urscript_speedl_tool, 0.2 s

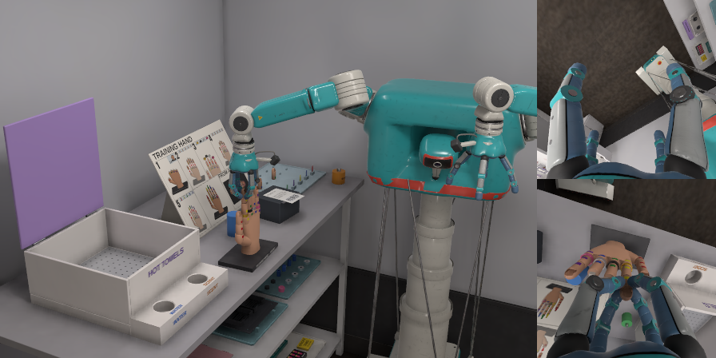R -67 716 1742, 0 100 0, -83 0 -56, 10, tips 0 -12 122, 11 0 123, 0 12 122, -12 0 122. L 495 572 1452, 0 100 0, -93 0 36, 126, tips 0 73 123, 73 0 123, 0 -73 123, -73 0 123. Base. Camera 921, 0 36 93, 100 0 0

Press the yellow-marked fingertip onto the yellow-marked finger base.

speedl(in_tool([0.001, -0.001, 0.017, 0.00, 0.00, 0.00]), a=5) # right
rq_move(255) # right
set_thumb([0.000, 0.000, 0.000]) # right
set_index([0.000, 0.000, 0.000]) # right
set_middle([0.000, 0.000, 0.000]) # right
set_ring([0.000, 0.000, 0.000]) # right
speedl(in_tool([0.000, 0.000, 0.000, 0.00, 0.00, 0.00]), a=5) # left
rq_move(0) # left
set_thumb([0.000, 0.000, 0.000]) # left
set_index([0.000, 0.000, 0.000]) # left
set_middle([0.000, 0.000, 0.000]) # left
set_ring([0.000, 0.000, 0.000]) # left
set_base([0.000, 0.000, 0.00])
